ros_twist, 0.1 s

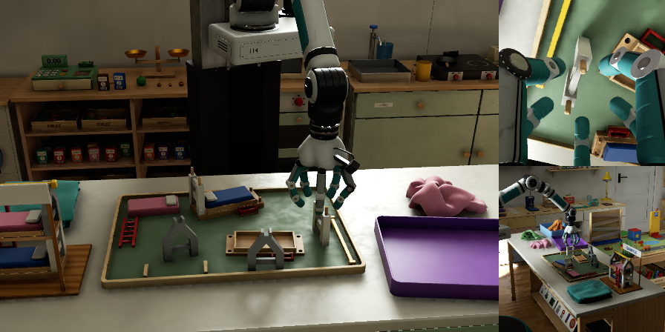R 685 -133 105, -1 0 -100, -75 -66 1, 64, tips 0 -39 147, 38 -13 147, 23 32 147, -24 33 146, -38 -13 146. Base. Camera 1607 -716 703, -82 37 -43, 41 91 0

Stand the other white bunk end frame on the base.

twist: {linear: {x: 0.000, y: -0.001, z: -0.074}, angular: {x: 0.00, y: 0.00, z: 0.00}}
gripper: {position: 0.044}
thumb: {thumb_x: 0.000, thumb_y: 0.035, thumb_z: 0.000}
index: {index_x: -0.033, index_y: 0.012, index_z: 0.000}
middle: {middle_x: -0.021, middle_y: -0.027, middle_z: 0.000}
ring: {ring_x: 0.020, ring_y: -0.025, ring_z: 0.000}
little: {little_x: 0.033, little_y: 0.013, little_z: 0.000}
cmd_vel: {linear: {x: 0.000, y: 0.000}, angular: {z: 0.00}}
